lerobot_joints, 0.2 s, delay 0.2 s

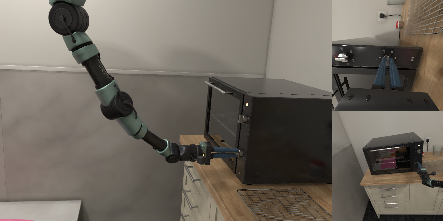R joints 16 27 -65 38 -108 -44 60, 660 79 1040, 100 0 0, 0 5 -100, 9. Torso joints 878. Camera 204 -1063 1465, 15 96 -22, 99 -14 5
{"j1.pos": 15.9, "j2.pos": 26.6, "j3.pos": -64.7, "j4.pos": 38.2, "j5.pos": -108.4, "j6.pos": -44.0, "j7.pos": 60.4, "grip.pos": 11, "t1.pos": 878.2}

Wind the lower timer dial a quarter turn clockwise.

{"j1.pos": 16.4, "j2.pos": 26.3, "j3.pos": -64.6, "j4.pos": 39.0, "j5.pos": -108.2, "j6.pos": -43.4, "j7.pos": 59.6, "grip.pos": 30, "t1.pos": 878.1}
